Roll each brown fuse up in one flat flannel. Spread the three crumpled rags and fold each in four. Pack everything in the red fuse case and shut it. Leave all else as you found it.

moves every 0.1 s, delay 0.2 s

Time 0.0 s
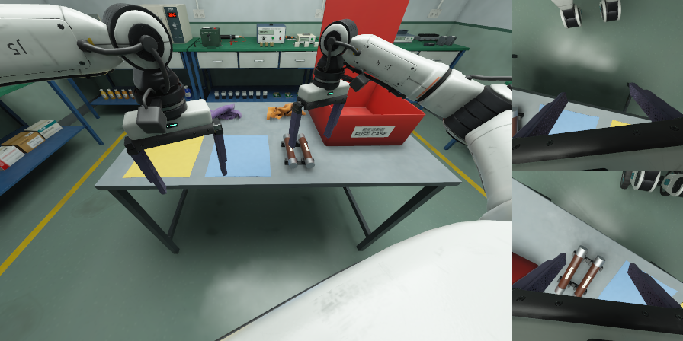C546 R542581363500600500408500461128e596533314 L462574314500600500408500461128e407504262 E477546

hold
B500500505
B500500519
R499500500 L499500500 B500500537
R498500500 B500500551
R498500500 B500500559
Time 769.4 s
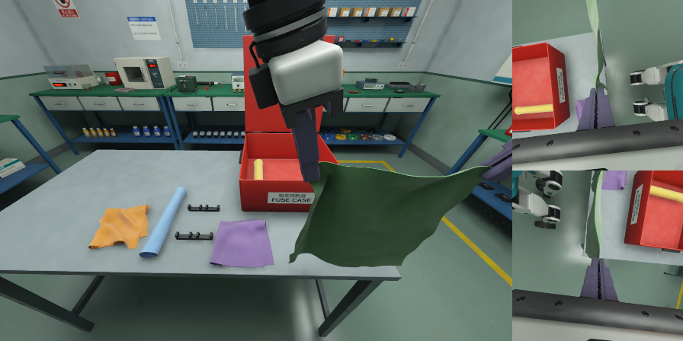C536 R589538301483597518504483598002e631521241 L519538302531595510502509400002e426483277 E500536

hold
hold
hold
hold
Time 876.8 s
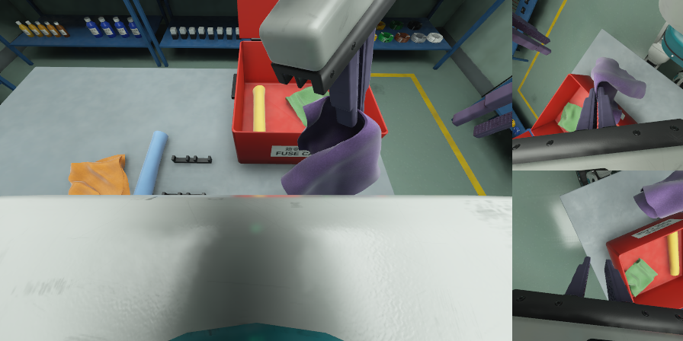C564 R591556301486598514415481550030e635524234 L532543294547588508444536425004e426480291 E500564

L505508501495483498500
L504507501495483498500e509488491
L504507501495484498500
L504506501495486498500
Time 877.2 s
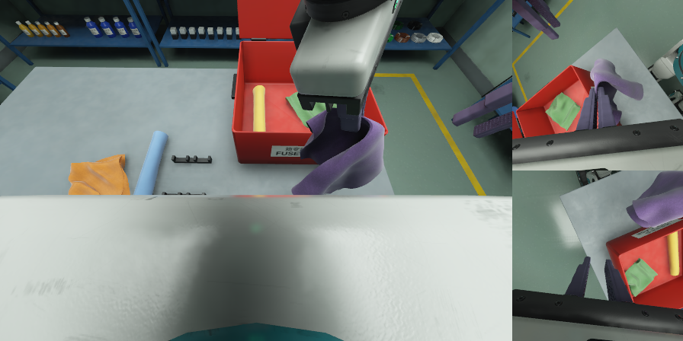C564 R591556301486598514415481550030e635524234 L535547294546588513467531411004e430476288 E500564

L503505501496488498500
L502504501498491499500
hold
hold
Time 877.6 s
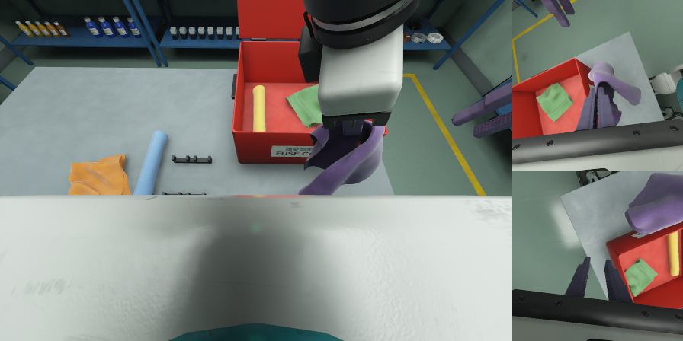C564 R591556301486598514415481550030e635524234 L536550295545588517487525404004e433473286 E500564

hold
hold
hold
hold
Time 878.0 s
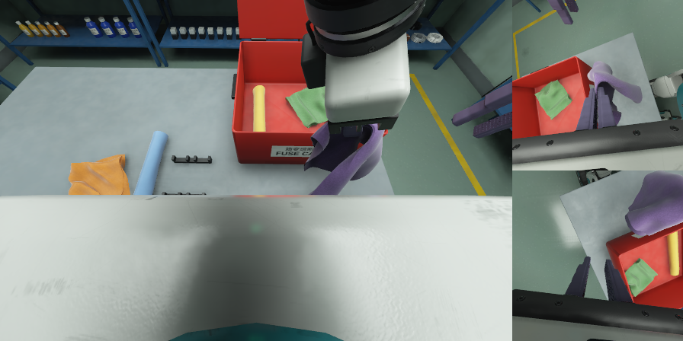C564 R591556301486598514415481550030e635524234 L536550295545588517488525404004e433473286 E500564

hold
hold
hold
hold
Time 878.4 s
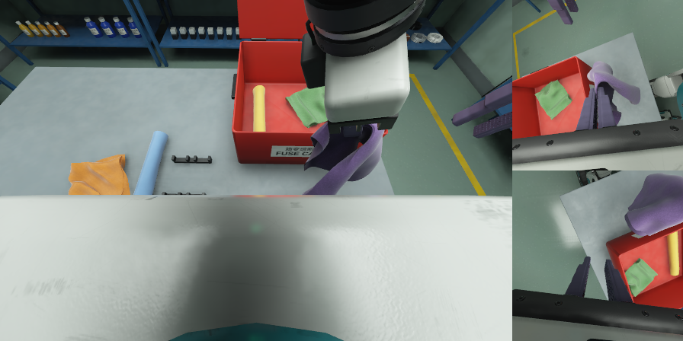C564 R591556301486598514415481550030e635524234 L536550295545588517488525404004e433473286 E500564

hold
hold
hold
hold
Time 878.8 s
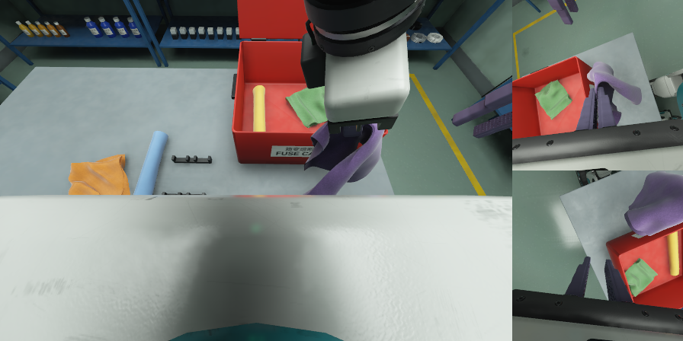C564 R591556301486598514415481550030e635524234 L536550295545588517488525404004e433473286 E500564

hold
hold
hold
hold
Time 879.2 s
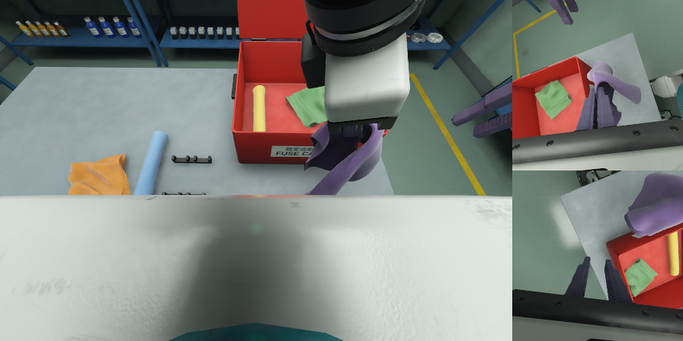C564 R591556301486598514415481550030e635524234 L536550295545588517488525404004e433473286 E500564

hold
hold
hold
L501501500
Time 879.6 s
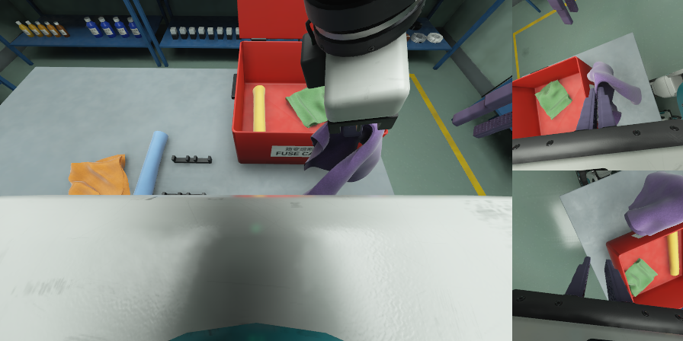C564 R591556301486598514415481550030e635524234 L536550295545588517488525404004e433473286 E500564

L504508499
L508515498
L509519497
L507520497
L500521497
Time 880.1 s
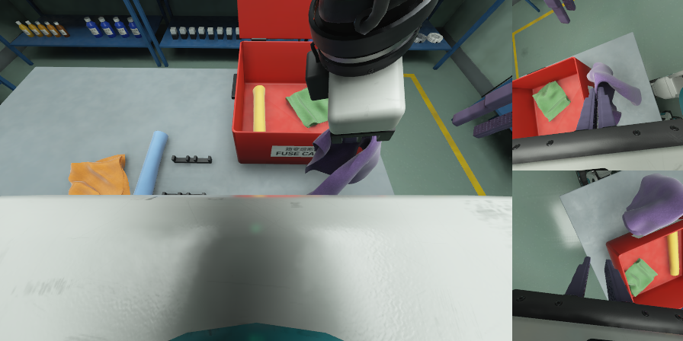C564 R591556301486598514415481550030e635524234 L539556294545588517488525404004e437474286 E500564

L494520497
L489519497
L486519498e496498498
L485520498499500500500
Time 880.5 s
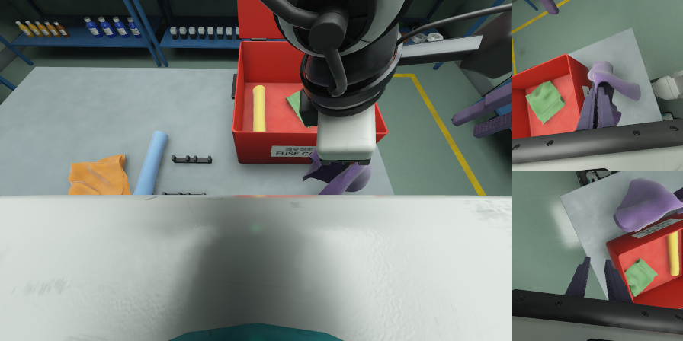C564 R591556301486598514415481550030e635524234 L537565293545588517488525404004e439475287 E500564

L484520498499499501500
L483520499499499501500
L482520500498499502500
L481520499497499503500
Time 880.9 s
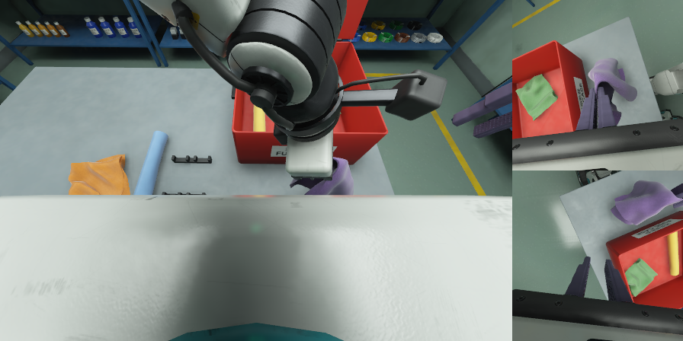C564 R591556301486598514415481550030e635524234 L530574292544588516489524404004e437475287 E500564

L480520499498499503500
L479520499498499503500
L478520499497499503500e495504502
L478520499497499503500e495504502
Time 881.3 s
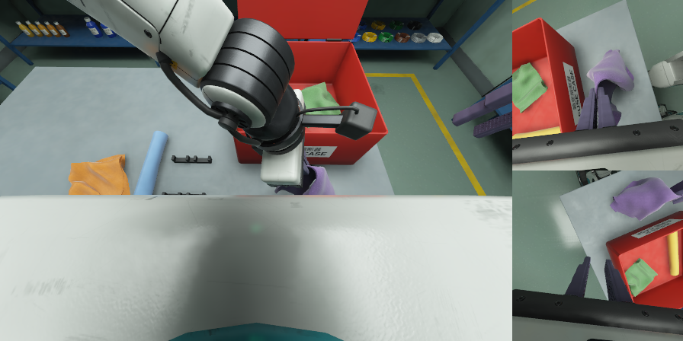C564 R591556301486598514415481550030e635524234 L521583292540590514489520403004e434477289 E500564

L479519499498499504500
L479518499498499504500
L479518499498499503500
L478518499498500503500
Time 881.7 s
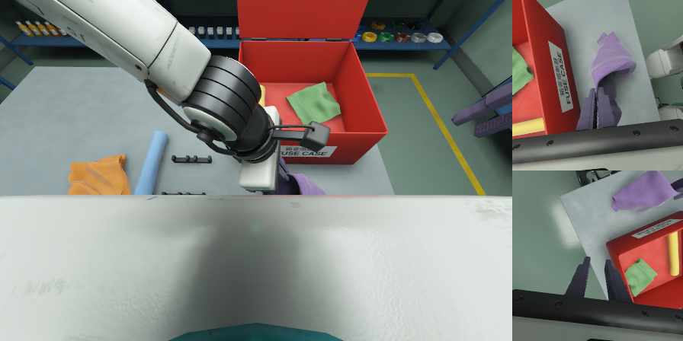C564 R591556301486598514415481550030e635524234 L512591291536593511490515402004e432479290 E500564

L477519498499501504500
L476519498499500504500
L475518497499500504500e494505503
L476517497499500503500e492506503
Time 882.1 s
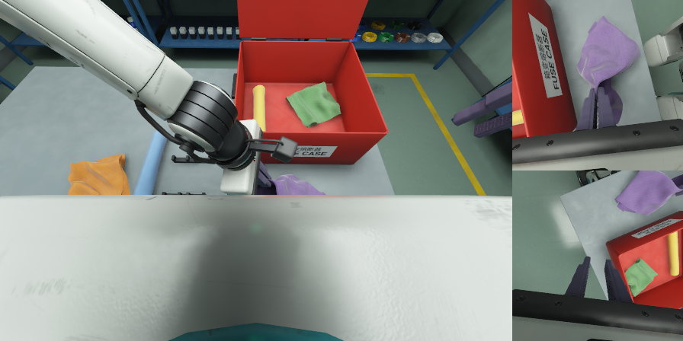C564 R591556301486598514415481550030e635524234 L502599291531595509489513401004e428482293 E500564

L478515498499500503500e487512506
L481513498499500503500e482517508
L485511498499500503500e481518508
L492506499e490511504
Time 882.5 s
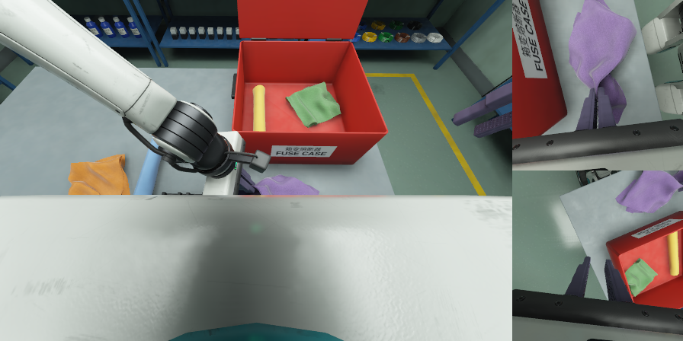C564 R591556301486598514415481550030e635524234 L492606290527596507488511401004e422488295 E500564

L497502500e497502501
Le500499500
hold
hold
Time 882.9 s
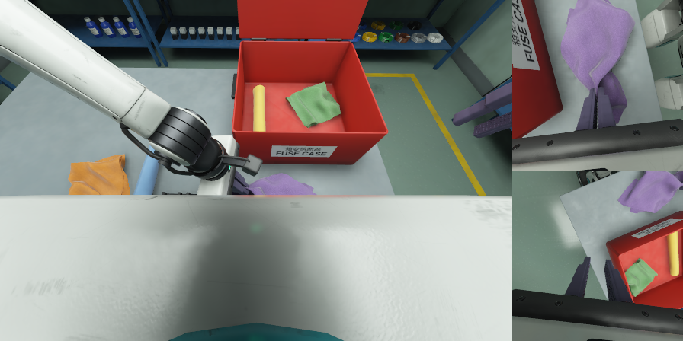C564 R591556301486598514415481550030e635524234 L490608289526596507488510401004e420491296 E500564

hold
L501500501 B498500500
L500500503 B496500500
L500500505 B495500500
L500500508 B493500500
L500500509 B491500500
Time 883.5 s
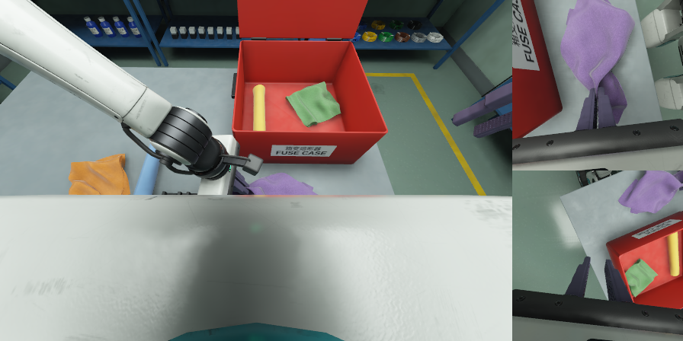C564 R591556301486598514415481550030e635524234 L490608290525596507488510401004e420490296 E500564

L500499510 B489500500
L500499512 B488500500
L500500513e499499499 B487500500
L500501514e499500500 B486500500
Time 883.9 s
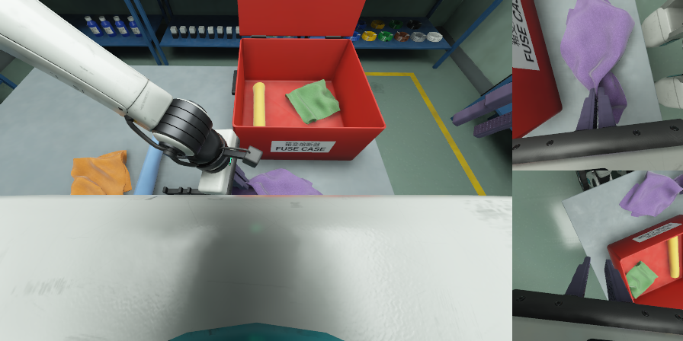C564 R591556301486598514415481550030e635524233 L490608295525596507488510401004e419490295 E500564

L500500515e498501500 B485500500
L500500515e497502501 B484500500
L500500515e497503501 B484500500
L500500515e496505502 B485500500
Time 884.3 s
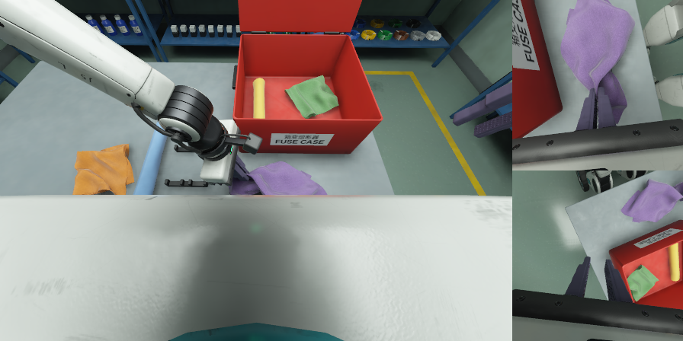C564 R591556301486598514415481550030e635524233 L490607301526596507488510401004e418491295 E500564

L500500515e496506502 B486500500
L500500515e497504501 B486500500
L500500513e498503501 B486500500
L500500511e498503501 B488500500
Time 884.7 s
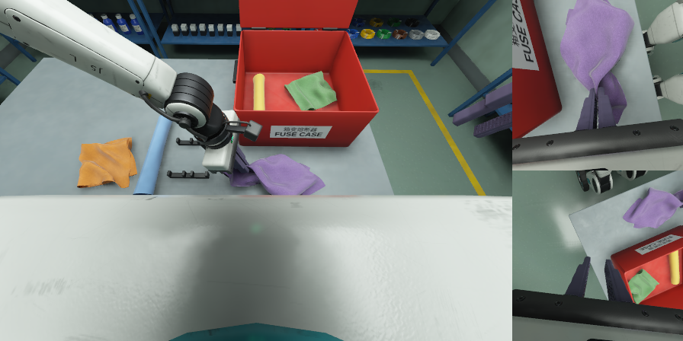C564 R591556301486598514415481550030e635524233 L490608307525596507488510401004e417493296 E500564

L500500510e498503501 B490500500
L500500509e498503501 B491500500
L500500508e498503501 B493500501
L500500504e499502501 B495500501
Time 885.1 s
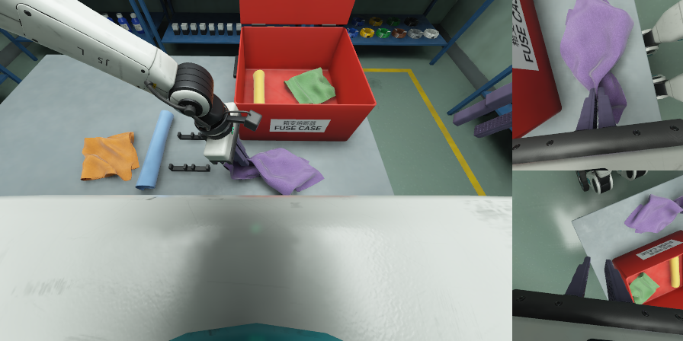C564 R591556300486598514415481550030e635524233 L490608312526596507488510401004e416495297 E500564

L500500503e499500500
hold
hold
hold
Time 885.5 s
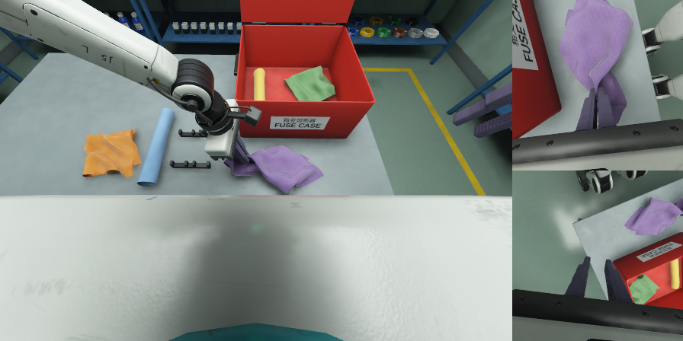C564 R591556301486598514415481550030e635524234 L490607314526596507488510401004e416495297 E500564

hold
R494504500499496499500 L500500500500500499500
R488507500499492499504 L500500500500500498500e491507500
R484509499498491499500 L500500500500500498500e487512501
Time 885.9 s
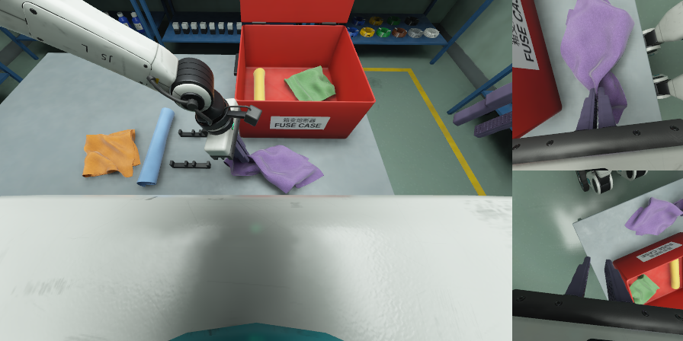C564 R590557301487598513414482548030e635524235 L490607314526596507488510401004e415495297 E500564

R483510499498490498505 L500500500500500497500e488510500
R482511500497488498500 L500500500500500497500e488509499
R481511500497488499500 L500500499500500497500e488511499
R481511499497488499500 L500499500500500497500e487510498
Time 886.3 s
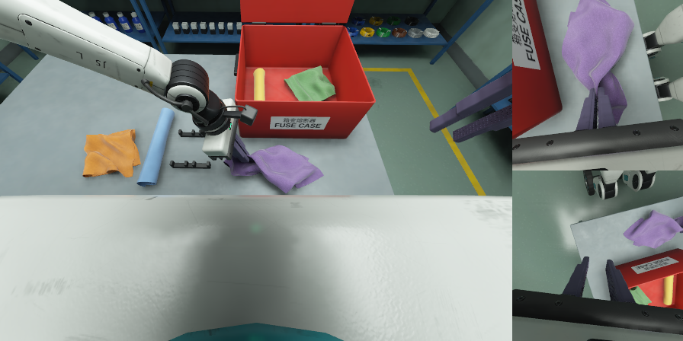C564 R583561300488599508407486534035e634522240 L490607314530595507488511401004e410500297 E500564

R480512499497487499504 L500499500500500496500e488511498
R478513499497486499500 L500500500500500496500
R477513499497486499500 L500500500500500496500
R477513499498486500500 L500500500500500497500
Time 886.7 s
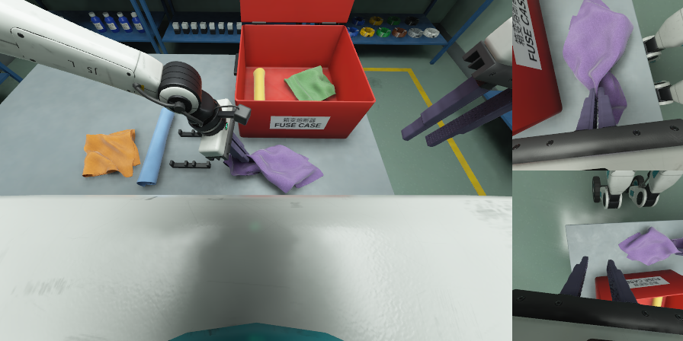C564 R574566300489599501402489515039e632520248 L490607314535593507489511401004e404504296 E500564

R477514500498486501503 L500500500500500497500e488509497
R476515500499485501500 L500500500500500497500
R475515499499485500500 L499500500499500497500
R475515499500486500500 L500499500500500497500
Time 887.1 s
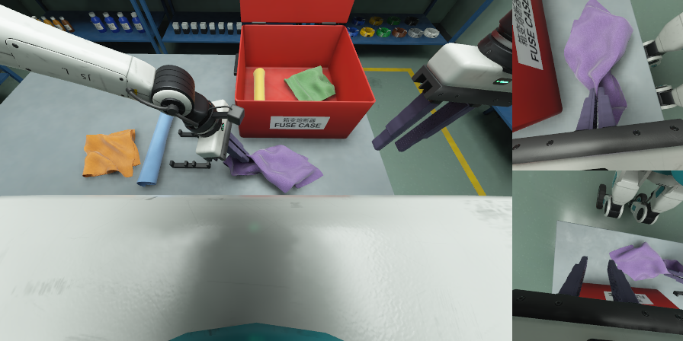C564 R563573300489599495401489494042e629519258 L490607314539592507490512401004e400507295 E500564

R475515499501486501503 L501499500500500497500
R473516498501486502500e490500519
R471517497502485502500e488498520 L500500500500500498500
R468519496504484501500e486502523
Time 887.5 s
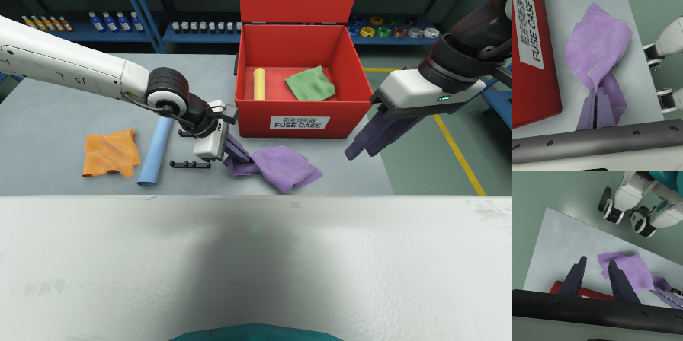C564 R552580299490599493405488472045e624519268 L490607314543590507490512401004e398508294 E500564

R466520495505484501500e481504526
R465521494505483501500
R465521494505483501503
R467521494505485501500
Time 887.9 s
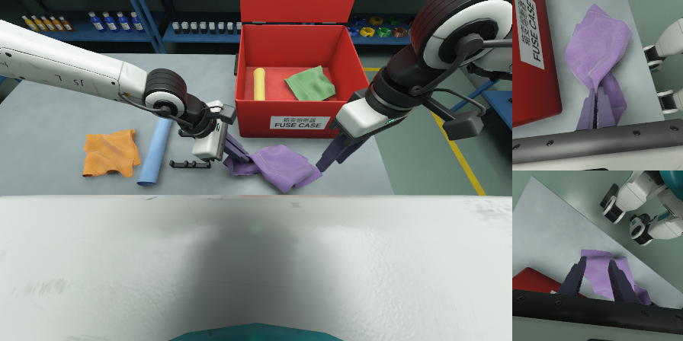C564 R537588297490599497415490448045e616520280 L490607314544590507490512401004e397509294 E500564

R471520494505487501500
R476519495505489501500
R481518497506491500500
R485517497506492499500
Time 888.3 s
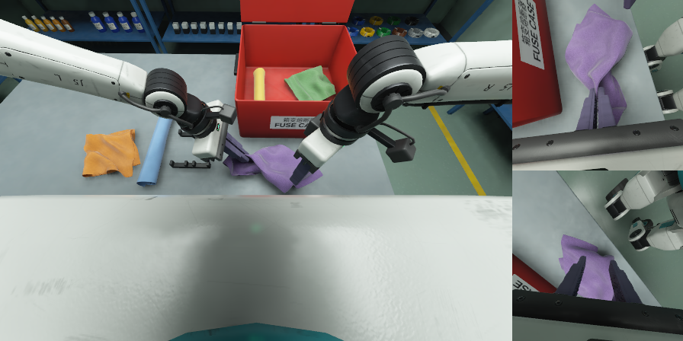C564 R524597295490599502428494431048e606524290 L490607314544590507490512401004e397509294 E500564

R488516498506494499500
R491514499506496499500
R494511499505496499500
R497506499
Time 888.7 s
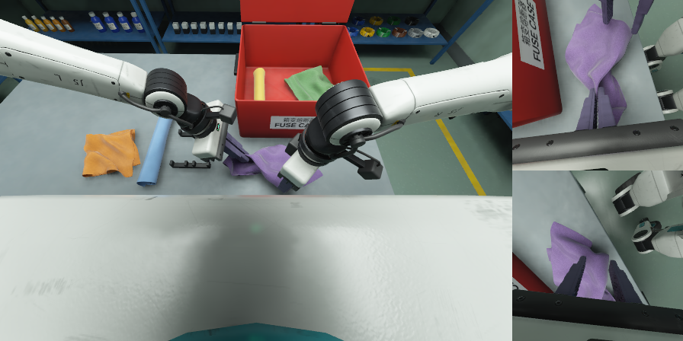C564 R518605294492599510435502424048e598528295 L490607314544590507490512401004e397509294 E500564

hold
R500500500
hold
R501499500500501500500
R505498500498504500500
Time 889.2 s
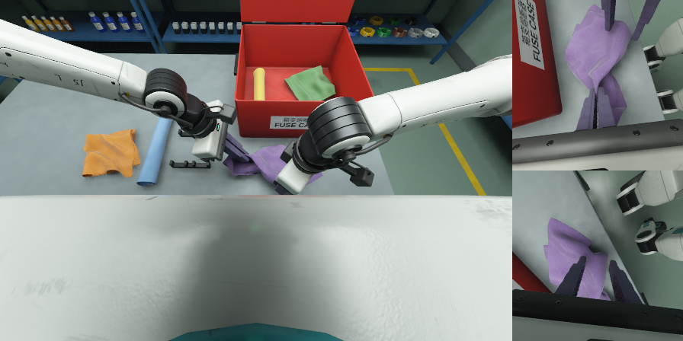C564 R518606294492599512436504423048e597529296 L490607314544590507490512401004e397509294 E500564

R509497499497508500500
R513495499496510501500
R515494498495512501500
R515494498494513501500
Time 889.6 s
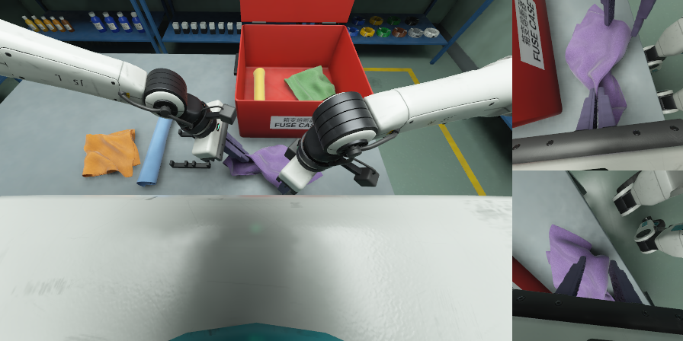C564 R521605293492599509429501430048e601528294 L490607314544589507490512401004e397509294 E500564

R515495498494513500500e515495490
R515495499495514500500e513495490
R514496499496514500500e512495489
R511497499497514499500e508498493
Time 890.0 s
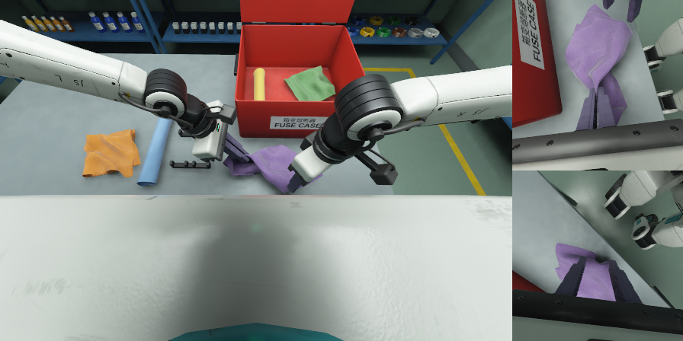C564 R528603292492600502416495446048e608527288 L490607314544589507490512401004e397509294 E500564

R508497500498514499500 L500499500
R507498500498515499500 L499495500
R507498500499516499500 L499492499500500499500
R506499501499516499500 L498489498500500498500
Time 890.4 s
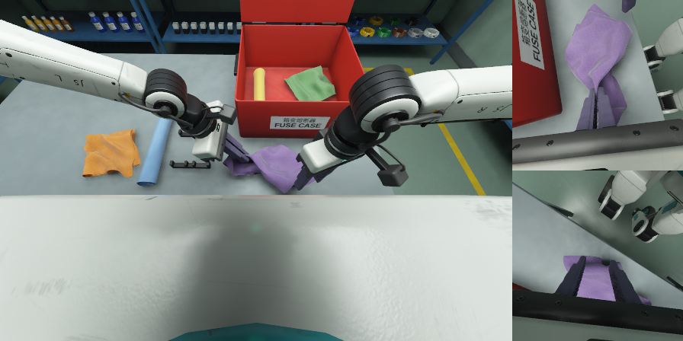C564 R532601292493600500406494466048e611526285 L490606314544589507490512401004e397509294 E500564

R505499501499517499503 L498487499500500498500
R505499501499517499500 L497486499500500498500
R505499501499517499500 L497486497499500497500
R504499502499518499500 L498487497499500497500
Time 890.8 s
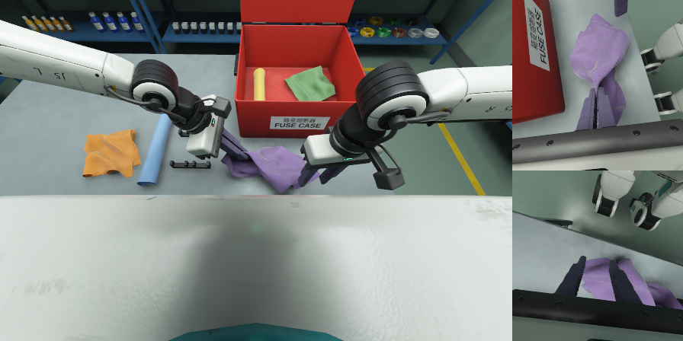C564 R535601293495600500400495492048e612526284 L489601314547588507490513401004e393507291 E500564

R504499502499518499500 L497489498500500498500
R505499502499518499500 L496493498500500498500
R504499502499518499500e501495499 L496495497
R503499502500518499500e499495500 L496496497500500499500
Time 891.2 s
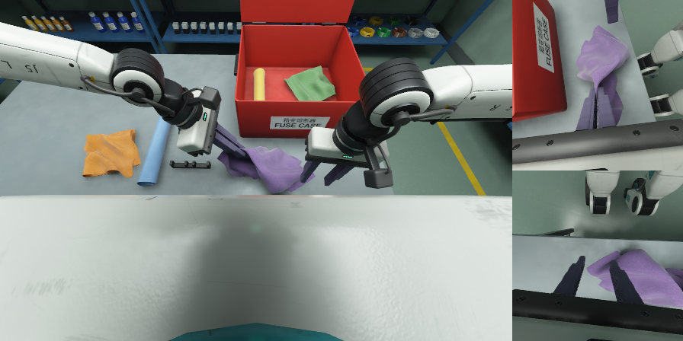C564 R537600293496600500402496519051e613526283 L487596312550586507491513401004e388507287 E500564

R503499502500517499503 L494497497500500498500
R504499501499516499500 L493498496
R503499502500516499500 L493497496500500499500
R503500502500515499500 L493497496500500499500
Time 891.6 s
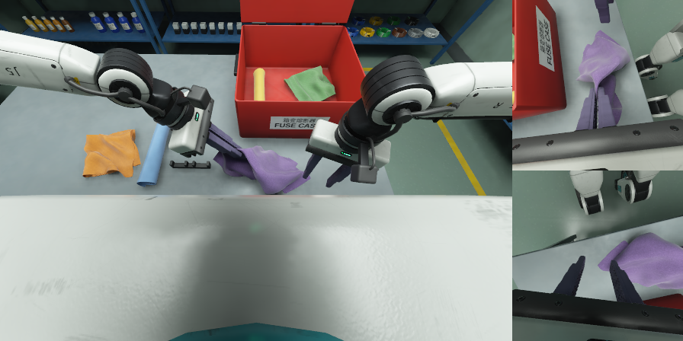C564 R538600294498600500411498545051e614525283 L485595311552585506491513401004e385508284 E500564

R502500502500513499504 L493498496
R502500502500512499500 L493498497500500499500
R502500501500511499500 L494498497
R502499501500510499500 L495498498500500499500
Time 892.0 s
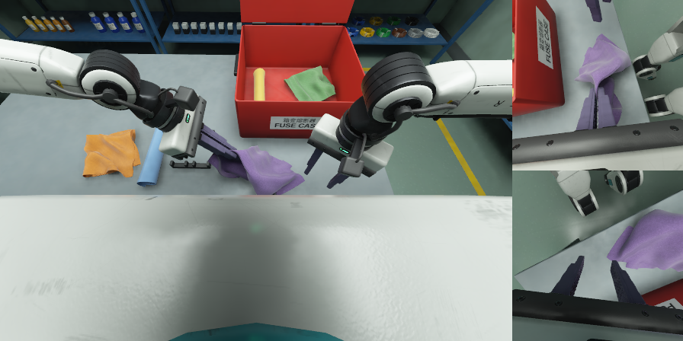C564 R539600295499600500422499563055e614525283 L482593309553584507491513401004e381509280 E500564

R502499501500508500500 L496499498
R501500501500504500500
hold
hold
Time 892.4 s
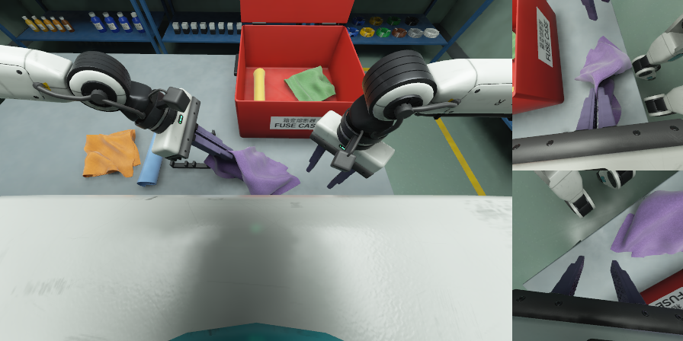C564 R540600295500600500430500571055e614526283 L480593309554584507492513401004e378510278 E500564

R500500500500500500500
hold
L500499501
hold
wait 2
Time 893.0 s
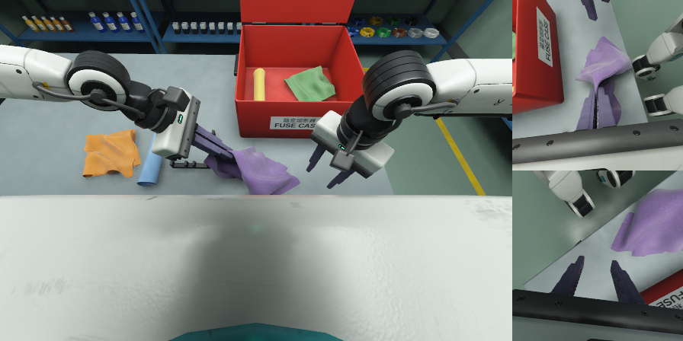C564 R540600295500600500430500571055e614526283 L480593309554584507492513401004e379510278 E500564

hold
hold
hold
hold
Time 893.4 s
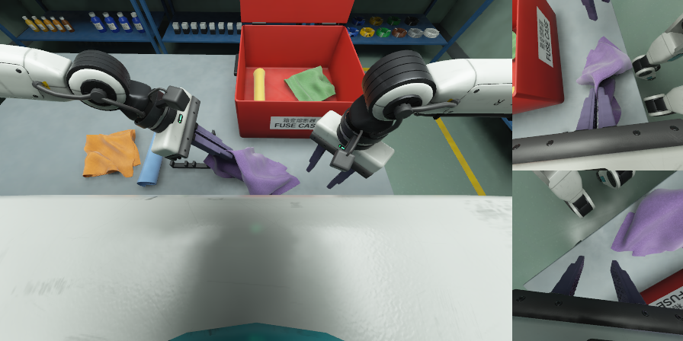C564 R540600295500600500430500571055e614526283 L480593309554584507492513401004e379510278 E500564

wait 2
R500499500500502503500 L501492501499499500500
R500498501500504506500 L502482502498497501500
R500498501500505508500 L503476503497496502500e504485499
R500498501499505508500 L503474503497496502500e506483499
R500498501499505509500 L503471503497495502500
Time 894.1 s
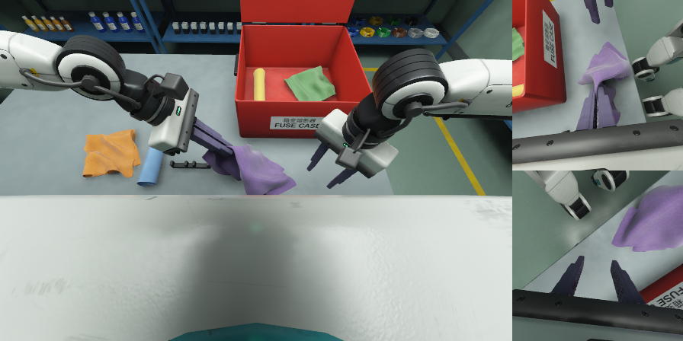C564 R540599296492600500434495575055e618526278 L481586309553585506495511401004e379506278 E500564

R499498501499505510500 L503470503497494502500
R500498501499506510500 L503471503497494502500
R500498502499506511500 L503473504496494502500
R500497502499506511500 L502475503496493502500
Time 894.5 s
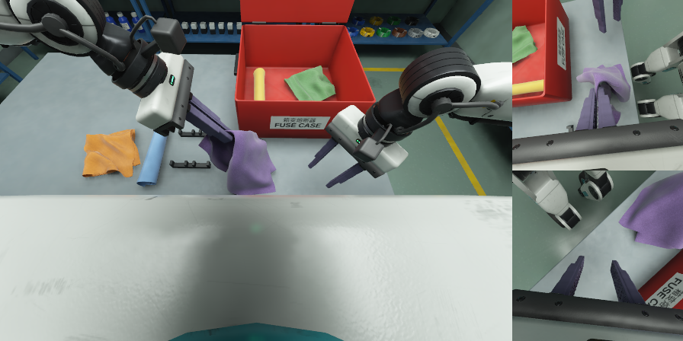C564 R540598296478598500442487580055e624528269 L482573311549587507503506400004e382499277 E500564

R500497502498507512500 L501478502496493502500
R499497502497507512500 L500480502495492502500
R499497502497507512500 L499481503494490503500e508484498
R499498502497507513500 L499481503494488503500
